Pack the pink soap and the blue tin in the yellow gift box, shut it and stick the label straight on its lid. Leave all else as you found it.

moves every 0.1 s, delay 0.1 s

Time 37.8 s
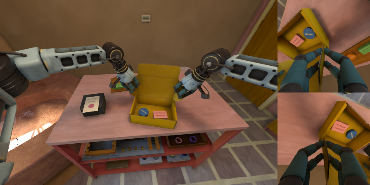C541 R549591351479593531407490466000t519495631i519509631m481508631r481494630e602535270 L489590362530593522423510564000t519505631i519491631m481492631r481506630e412535302 E510541

R492504490508520512500 L504504489504480486500
R492504491509518513500 L504504489504482485500
R492504491510517514500 L505504489504483483500
R492504492510515516500 L504505490504484482500e483503490
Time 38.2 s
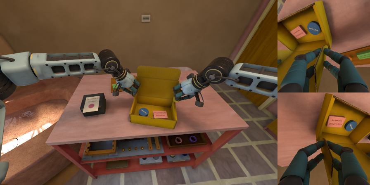C541 R546592349475586545403479487000t519495631i519510631m481508631r481494630e607535264 L490592359539585534413522545000t519505631i519491631m481491631r481506630e405535299 E510541

R493505492511514516500 L504505491505486481500
R494506491514511514500 L503507490508488482500
R494508490517508512500 L501509489512492484500e479518490
R495510488519503509500t500508497i500485493m500486493r500508497e518527481 L500511488515497485500m500515493r500492497e475528489
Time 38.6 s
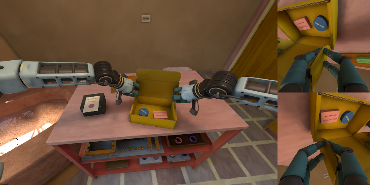C541 R544594347470574561406465496000t519496630i519510632m481509631r481494629e612538259 L492594356549574547413535535000t519505631i519490632m481490632r481505629e398537295 E510541

R496512488521498506500e519536479 L498512488518503487500e474537488
R498514488522493504500e518540477 L497514488519507489500e473541485
R499516488521490502500e516540476 L496516489519510491500e476541484
R500516488518488499500e513536477 L495516490517511494500e481536485
